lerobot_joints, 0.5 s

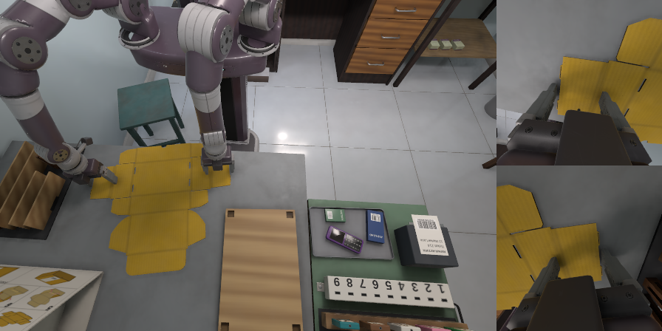R joints 22 59 28 73 6 21 -39, 449 -341 14, 0 4 -100, 20 -98 -4, 81. L joints -19 41 51 84 36 3 -5, 362 77 14, 1 -4 -100, 20 -98 4, 82. Torso joints 781. Base. Camera 730 231 799, -45 -6 -89, -10 99 -1
{"right_j1.pos": 22.4, "right_j2.pos": 58.9, "right_j3.pos": 28.0, "right_j4.pos": 73.2, "right_j5.pos": 5.5, "right_j6.pos": 21.1, "right_j7.pos": -39.0, "right_grip.pos": 87, "left_j1.pos": -19.0, "left_j2.pos": 40.6, "left_j3.pos": 51.1, "left_j4.pos": 84.0, "left_j5.pos": 36.0, "left_j6.pos": 3.3, "left_j7.pos": -5.4, "left_grip.pos": 87, "t1.pos": 780.8, "forward.pos": 0.0, "left.pos": 0.0, "turn_left.pos": 0.0}

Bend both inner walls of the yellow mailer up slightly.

{"right_j1.pos": 21.9, "right_j2.pos": 56.6, "right_j3.pos": 28.8, "right_j4.pos": 75.2, "right_j5.pos": 8.1, "right_j6.pos": 21.3, "right_j7.pos": -41.0, "right_grip.pos": 85, "left_j1.pos": -19.9, "left_j2.pos": 37.9, "left_j3.pos": 53.5, "left_j4.pos": 82.3, "left_j5.pos": 37.5, "left_j6.pos": 5.0, "left_j7.pos": -5.6, "left_grip.pos": 85, "t1.pos": 780.6, "forward.pos": 0.1, "left.pos": -0.2, "turn_left.pos": 0.0}
